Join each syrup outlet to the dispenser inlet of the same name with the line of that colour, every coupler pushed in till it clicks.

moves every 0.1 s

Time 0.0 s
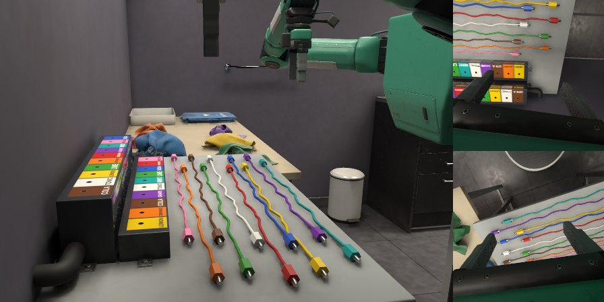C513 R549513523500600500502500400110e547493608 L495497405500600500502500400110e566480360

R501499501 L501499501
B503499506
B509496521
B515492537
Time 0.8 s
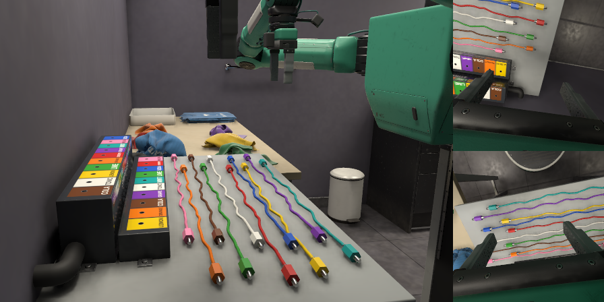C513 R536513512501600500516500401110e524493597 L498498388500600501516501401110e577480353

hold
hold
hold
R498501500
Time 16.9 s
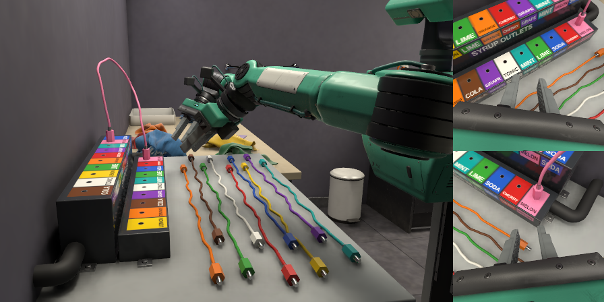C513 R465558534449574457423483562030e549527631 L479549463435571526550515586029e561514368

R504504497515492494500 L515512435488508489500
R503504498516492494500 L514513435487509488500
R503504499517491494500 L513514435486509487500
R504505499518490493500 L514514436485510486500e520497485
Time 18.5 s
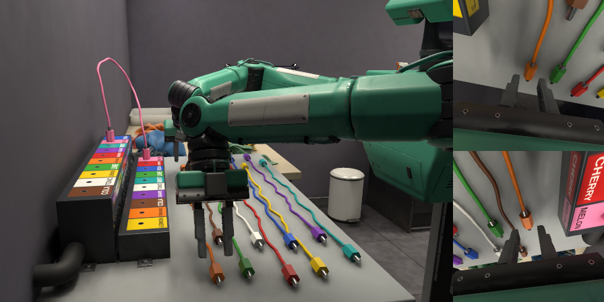C513 R469572532492590544401499484030e522512587 L496572387507590457598502520029e570510360

R502502501e498497491 L502501497496502497500
R501500501501499500500
hold
L501499501
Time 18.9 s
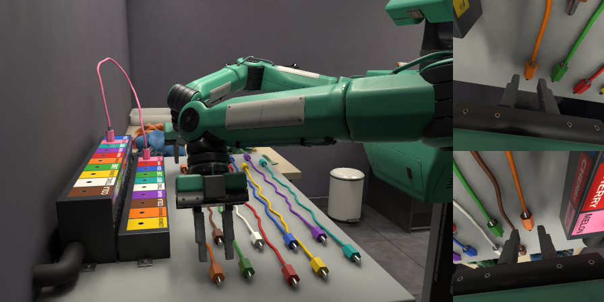C513 R469573533492588547402501482030e522511585 L497573386509588454598500518029e569510361

hold
hold
R501500501 L501499501
L500499502
hold
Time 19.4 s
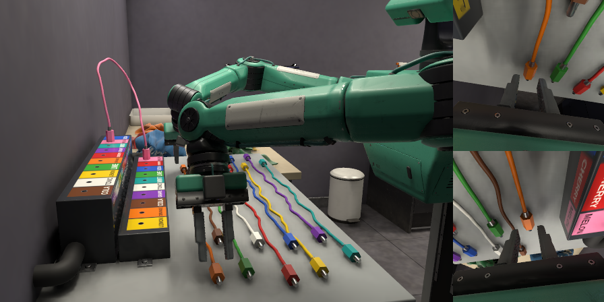C513 R469573533492588547402500482030e522511586 L496573386509588454598500518029e569510361

hold
hold
R501506500 L502506501
R501512499 L503512501
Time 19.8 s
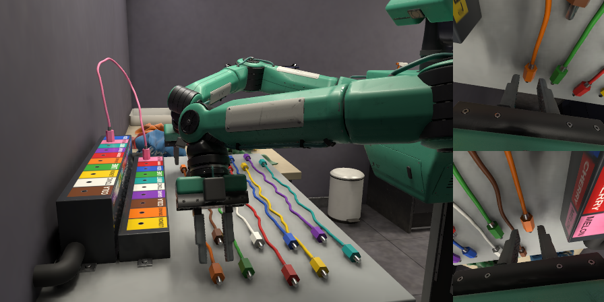C513 R469575533492588547402500482030e522512586 L497575387509588454598500518029e569510361

R500514499 L502514500
R501511500 L501511500
R502506501 L501506501
hold
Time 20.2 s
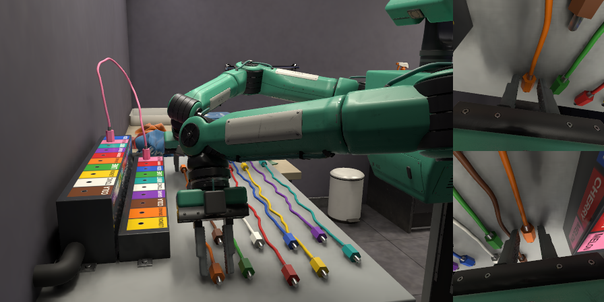C513 R469579532492588547402500482030e521514585 L497579387509588454598500518029e568513361

R501499500
R501499500500500500471 L501499500500500500470
hold
hold
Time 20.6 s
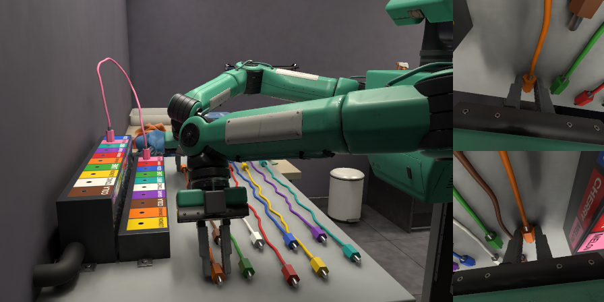C513 R469579532492588547402501482020e521514585 L497579387509588454598500518019e568513361

hold
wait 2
R501486500494500499500 L501485501506499502500
R501474499487501498500 L501473501513499503500
R502470497480504498500 L501469502519496505500
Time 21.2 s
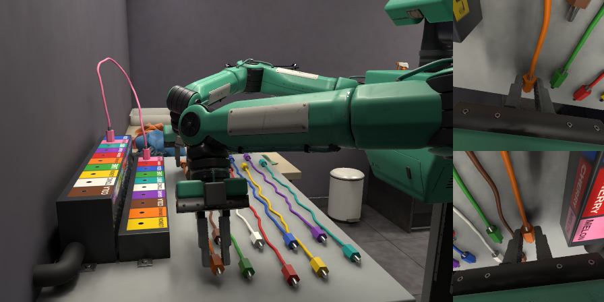C513 R469574532493592538401500483020e523512589 L497574387507592462598500519019e571511359

R502476495476507497500 L500474501523493506500
R500481493474509496500 L498480501525492507500
R500484492474510497500 L498484500525490507500
R501484491475511499500 L498486500524489508500
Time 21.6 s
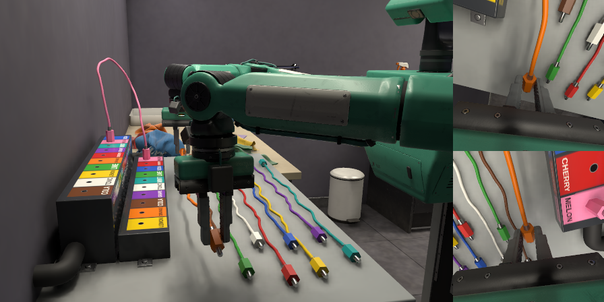C513 R469565529500600503400500495020e527515600 L496565387500600497595500531019e581514351

R502483490474512500500 L499487500524489509500
R502483489474513501500 L498489499523488511500e525512484
R501484488476514502500 L497490499522486511500e526512485
R501484485476514503500 L497491499521485512500e526514486
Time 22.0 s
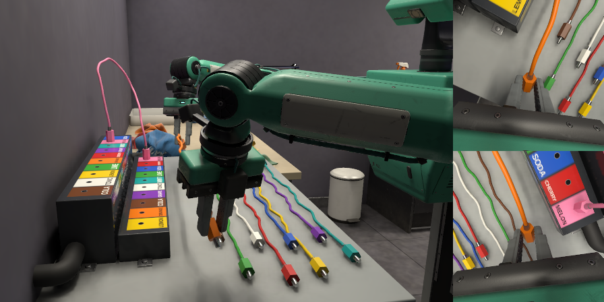C513 R469558524494594467401499515020e533520612 L494560387483594530588500548019e592519343

R501484483476515504500e513511521 L496491500520485513500e528515487
R501484482477516506500 L495492501519485514500
R502483480478516508500 L495492503517484515500
R502483477479517509500 L494493506516483516500
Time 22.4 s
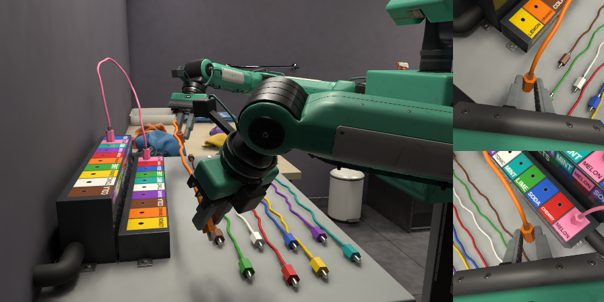C513 R469551516476577441407500538020e539524621 L492557387457577547574500567019e605525338

R502483472481518509500 L494493509515483516500
R502483461485518509500 L495494515511483514500
R502484449488518508500 L497496522507483511500
R501486441491517507500 L500497530504485508500
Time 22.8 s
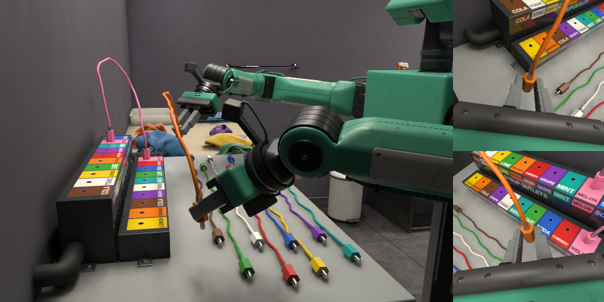C513 R469544500450558436421500561020e537524618 L490554393431558544554500584019e614528335

R499490439494515506500 L501497536503487506500
R494492439495515505500e467499440 L501497544503487505500
R488494443496514505500e471501439 L499498548503488505500
R474497458497510504500e479503448 L487498540503490505500
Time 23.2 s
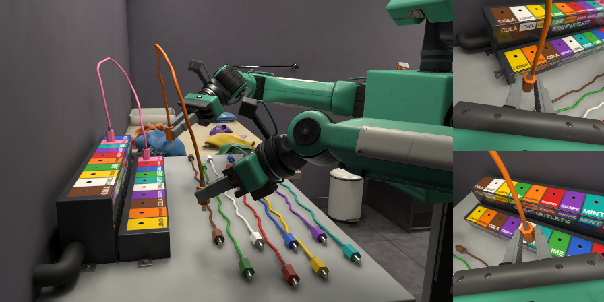C513 R466541474433549444436500576020e523524594 L490554410420550532538500593019e608528337

R461499474498505502500e487503462 L473499528502493504500e459502513
R457500486500502501500 L463502518e460499515
R460500490 L460502513
R462500488 L463503509
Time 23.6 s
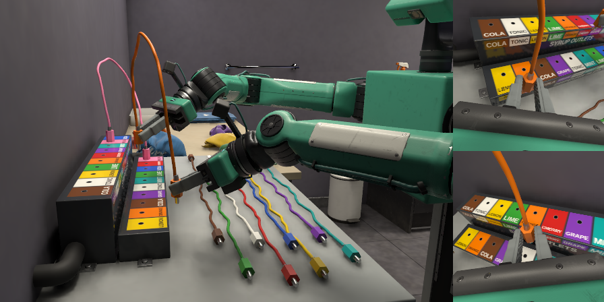C513 R449541465430547447439500579020e519524581 L475555419417547528532500595019e591528343

R463500487 L468504507
R468501486 L473504505
R475502486e496499472 L479504504
R483502489 L487503502
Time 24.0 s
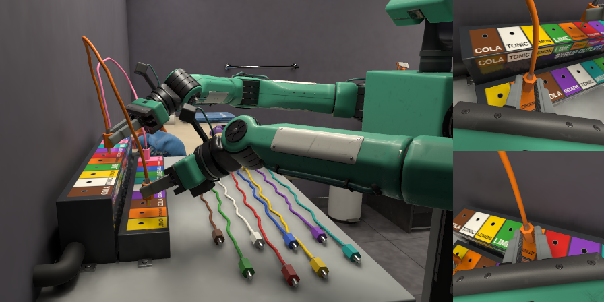C513 R435542458430547446439500579020e516524570 L463557422417547528532500595019e582529349

R489500492 L492502501
R495500497 Le494498504
L499499502
hold
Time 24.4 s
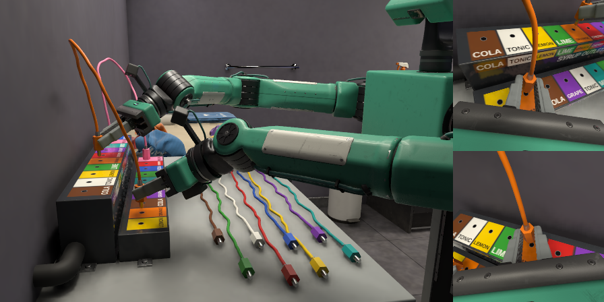C513 R431542456430547447439499580020e516524566 L460558422416547528532500595019e580529350

hold
hold
R501503501 L501502501
R501506501 L502506502
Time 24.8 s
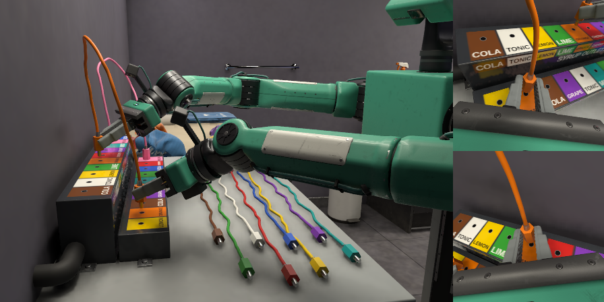C513 R431543456430547447439499579020e516524566 L460559422416547528532500595019e580529350

R501508501 L501508502
R501507501 L501507501
R501508501 L501508501
R501511501 L501511501
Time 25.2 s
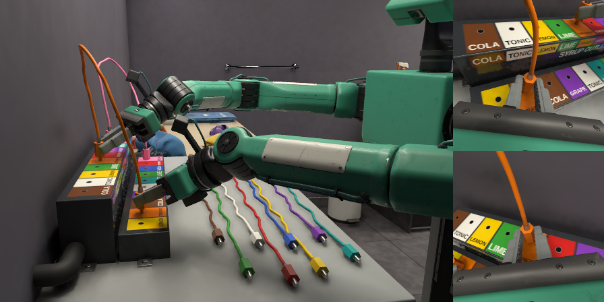C513 R431546456430547447439499579020e516526566 L460562422416547528532500595019e580532350

R500515501 L501514501
R500515501 L501515501
R500515501 L501515501
R500510500 L501510501
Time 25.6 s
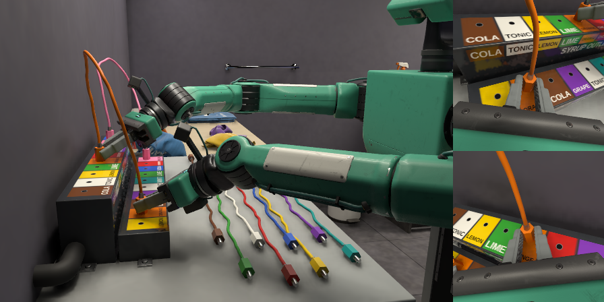C513 R432548456429545446439499579020e516529566 L460564422415545528532500595019e580534350

R500504500 L501504501e498495501
R500499500 L501499501e498493501
R500498500 L501497501e498493501
R500497501
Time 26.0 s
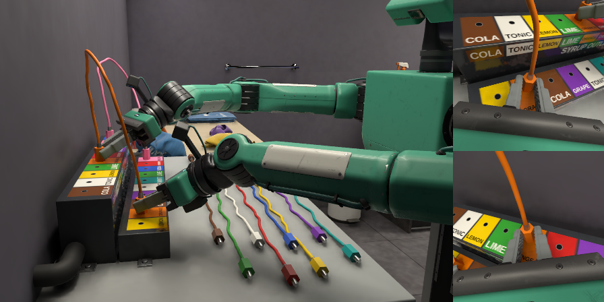C513 R431548456430547446439500579020e516528566 L460564422416547528532500595019e580532350

hold
hold
R500497501500500500515 L501497501500500500514
R500497501500500500510 L501497501500500500510
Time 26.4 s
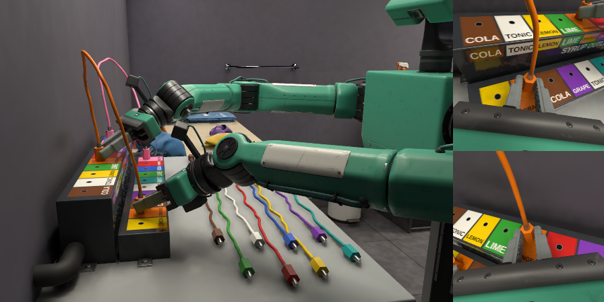C513 R431548456430548447439500579023e516528566 L460564422417547528532500595020e580532350

hold
hold
R501500501
hold
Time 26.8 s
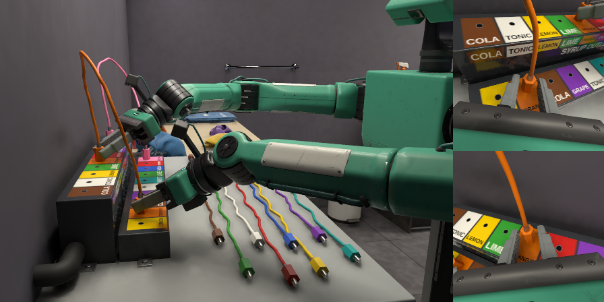C513 R431548456430548447439500579030e516527566 L460564422416547528532499595029e580532350

hold
hold
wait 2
R502499502
hold
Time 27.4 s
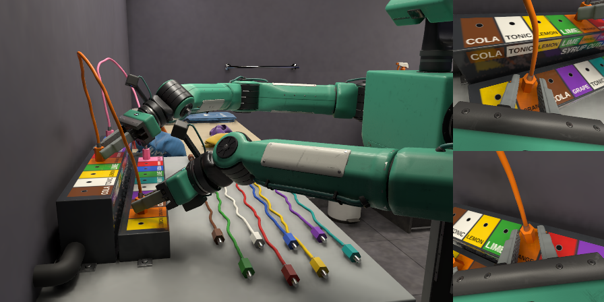C513 R431548456430548447439500579030e516528566 L460564422417547528532499595029e580532350

hold
hold
R508495508 L509496499
R518491516 L517493496
R529488521 L523490495
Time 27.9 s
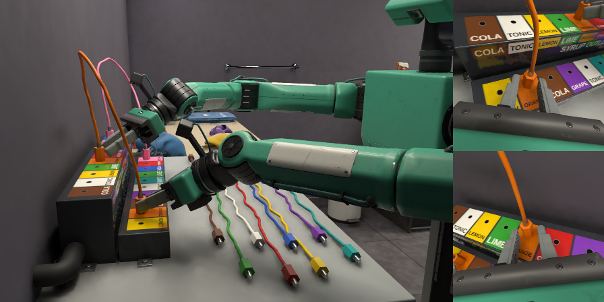C513 R435546459430548447439500579030e516527571 L463563421417547528532499595029e582532348

R537488520e505494529 L525489495
R541490518e506495528 L525489494499500500500
R544492516e506498525 L525488493
R548496516e507499525 L526488492498501498500
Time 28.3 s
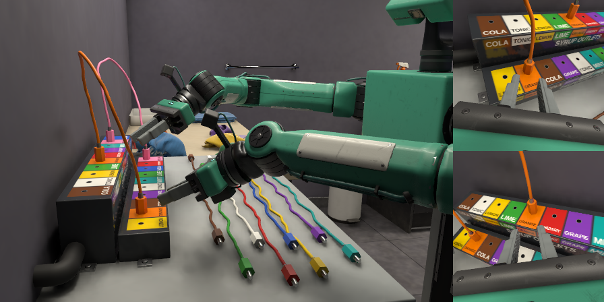C513 R452543466430548447439500579030e519525584 L474558418416547528532500595029e591530343

R549498520502499499500e508497526 L528487491496503496500
R545503535507496497500e513492535 L532493486492505493500
R536506550513493495500e519485543 L534499480488508490500
R526512558518490493500e523483545 L532504479485511486500
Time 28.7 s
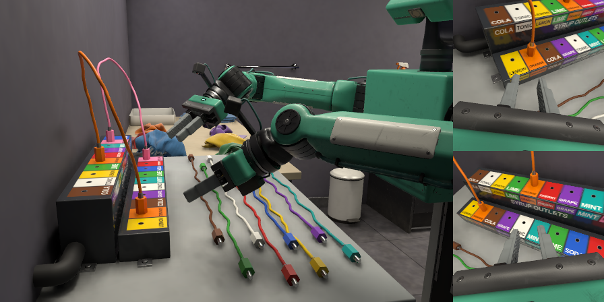C513 R471544480434555448435494576030e525522599 L487556411423558528539508592029e602524339

R519517560522488491500 L527505479483512484500
R513520558524487490500 L522507481481513483500
R510520552524487490500 L519508483481513483500
R507519547524487490500 L516508485481513483500
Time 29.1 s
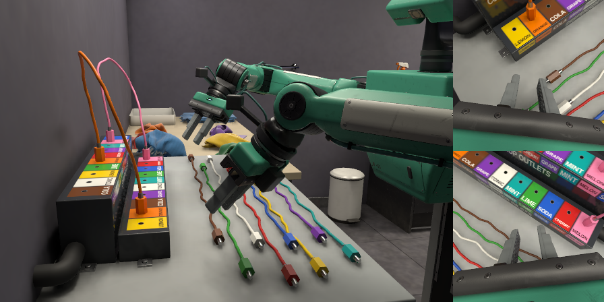C513 R477551504452578460421481559030e534517613 L497559402444580521558519579029e604520338

R507519543524487490500 L514507486481513483500e481483509
R506517538525487490500 L512507487481513483500e477484511
R505516534525487490500 L511506489481512483500e475486512
R505515530524487490500 L510507490481512483500
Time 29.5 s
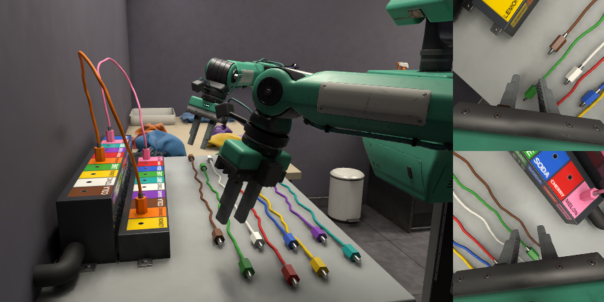C513 R480559520470594483409477534030e535513614 L502562397468595505577522560029e597514342

R505515526524487490500 L509507491481512484500
R505514523524487491500 L509507493481513484500
R505513520525487491500 L509509493481513484500
R505513517524487491500 L507512494482512484500
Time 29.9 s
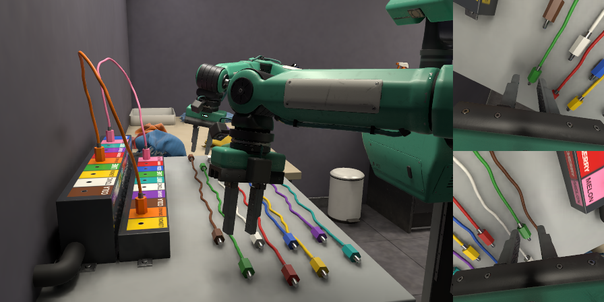C513 R482566530484598513402483508030e531511607 L506566393490598482591516538029e586509348

R504513514523487491500 L507514495482512484500
R503511512521489492500 L506513496484510487500
R503509509517491494500e491495477 L505510497487508489500e480495516
R503506506512494496500e494493482 L504507498490506492500
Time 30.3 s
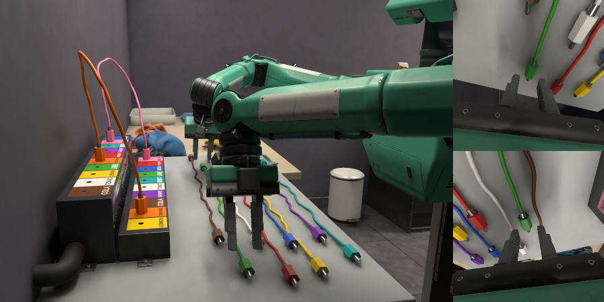C513 R483572535492591540401496488030e527509597 L508572391505591460598504521029e577507355

R502504504508496497500e496493486 L503503499493504495500
R502501503505498498500 L502502500497503497500
R501500501
hold
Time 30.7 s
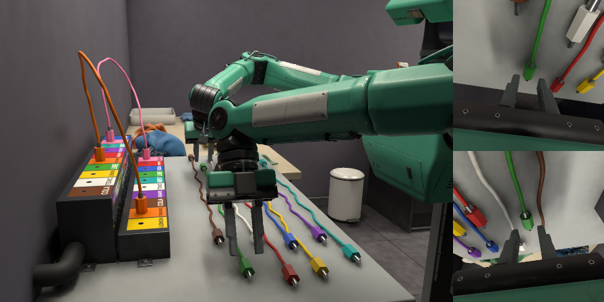C513 R484573537493588547401501484030e526506593 L508573391508588454599500516029e574507358

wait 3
R501499500
L501499500
hold
R501500500
hold
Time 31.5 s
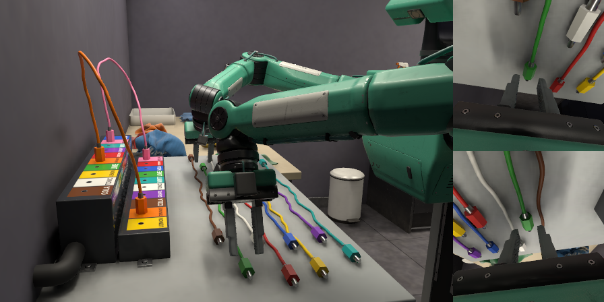C513 R483573536493588547401501484030e526507593 L508573391508588454599500516029e574507358

hold
R501504500 L501505500
R502510500 L501512499500499500500
R502513500 L501514499
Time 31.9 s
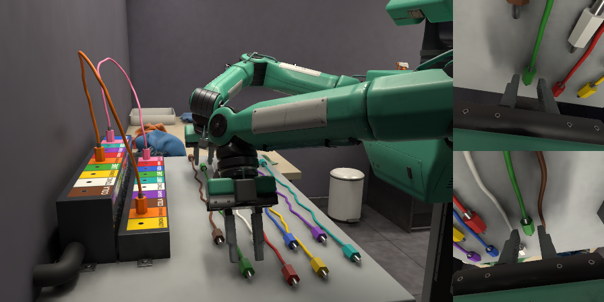C513 R484576536493588547401501484030e525508593 L508577390508588454599499517029e574508357

R501512500 L500511500
L501506501
R501501501
R501501501 L501499501
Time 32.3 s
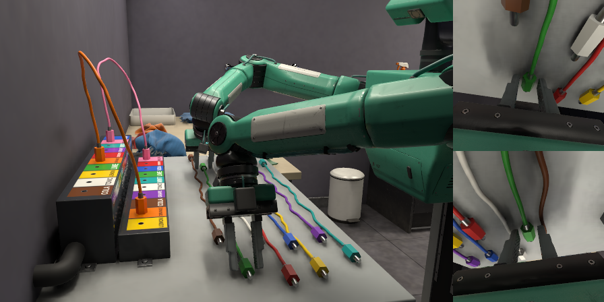C513 R484578536493588547401500484030e525509593 L508579390508588454599500517029e573509357

R501501501500500500470 L501499501500500500471
hold
hold
hold
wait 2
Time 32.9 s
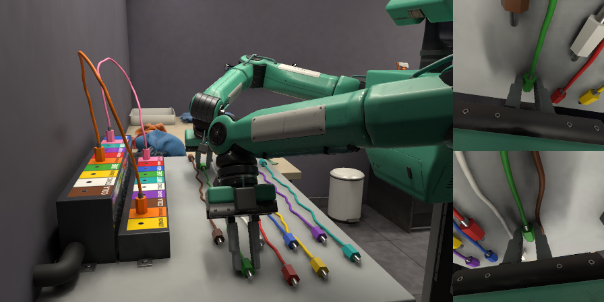C513 R483578536492588547401500484020e525509593 L508579390508588454599500517019e573509357

R502487500494500499500 L500485501506500502500
R502474500487501498500 L500473502512499503500
R501470499480504497500 L500470503519496504500
R499475499476506497500 L498475505524493505500
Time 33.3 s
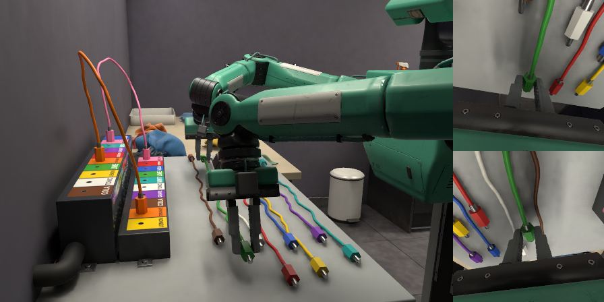C513 R484570536495595531401500487020e529508601 L508571391506595469598500519019e579508353

R496480498474509497500 L495480505526491507500
R496484498473510497500 L494483506525490507500
R496486498474511499500e516512529 L494484507524489508500e520508487
R495488499475512500500e517512528 L493484508523488509500
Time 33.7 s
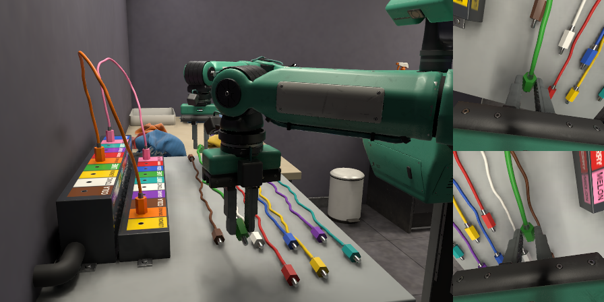C513 R482563535500600493400500501020e536512614 L505563394498600507594500534019e589512346

R494489498475513502500e517514526 L492483509523487511500
R493491497475513503500 L491485510522487511500
R492491497476514504500 L489485511521486512500
R491491497477515505500 L488484512520485513500
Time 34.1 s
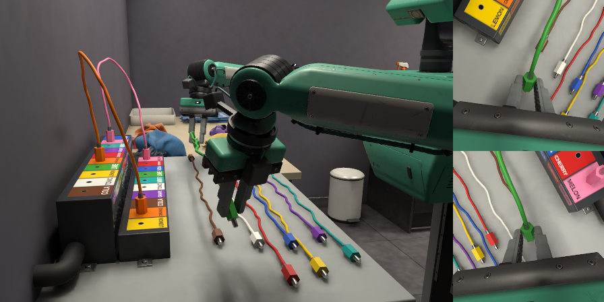C513 R478559534491591459402500522020e544519626 L501557398478591536586500552019e598517341

R491492495477516506500 L488484514519484514500
R491493492478516508500 L488483517518484515500
R491493489479517509500 L487483520517483516500
R491494486481518510500 L485484524515482516500
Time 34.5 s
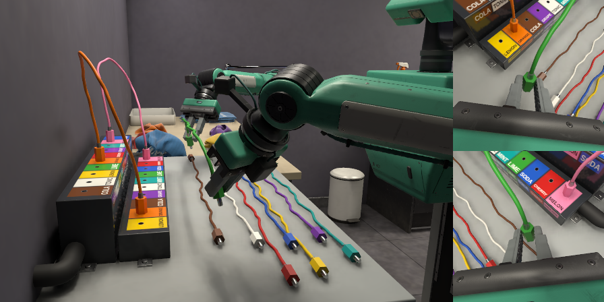C513 R474556531469572438411500545020e552525634 L495550405450571549570500571019e606522338

R495496480485518509500 L479485534511481514500e492494503
R501497474489517508500 L474485545507481512500
R508498468492515506500 L472487554504483509500
R512498465495513505500e481498483 L471490556503486507500
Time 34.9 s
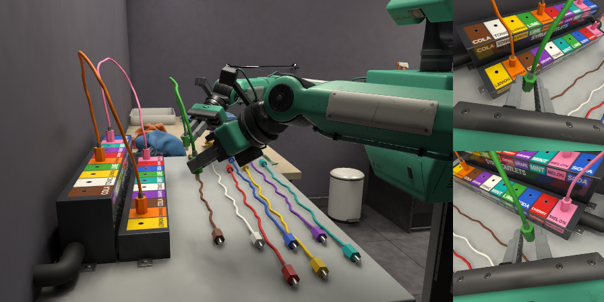C513 R473554520445555437425500566020e552526633 L485544422427555540549500587019e597517341

R513499458496513504500 L465493551503487507500
R510498454496512504500 L458495542503487506500
R496498456496510504500 L454497525502491504500e453501531
R480499462497507503500 L453499511501495503500e464499527
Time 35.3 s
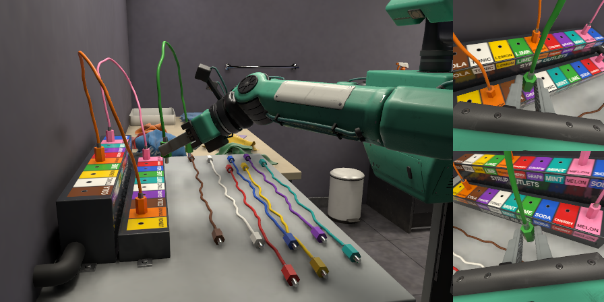C513 R475554501432549445437500578020e538529620 L467542440418548529533499594019e575517354

R470502470 L457499502
R466502476e480502469 L460500499e486502512
R467504480e483501473 L460500499e477500522
R469504482e485502474 L459500500e474499526
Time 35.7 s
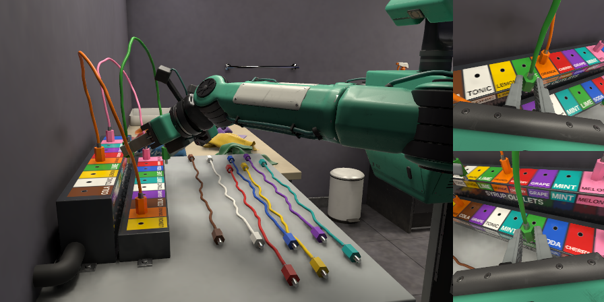C513 R461556490430548446439500579020e529530607 L449542440416547529532499595019e565516363

R474505487e488503479 L464500504
R480505491e491503484 L472502506
R487503494e494502488 L481502507
R492502496e496502492 L488501505
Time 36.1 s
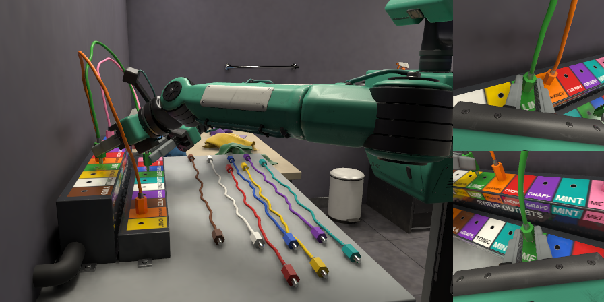C513 R451558485430548446439500579020e525531600 L436543442416547528532499595019e557516372

Re498501496 L494499503
R500499500
R501498500
hold
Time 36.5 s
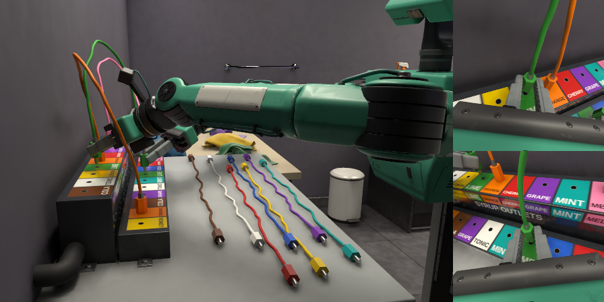C513 R450559485430547446439500579020e525531600 L434543443416547528532499595019e556516374

hold
hold
hold
R502500500 L502501500
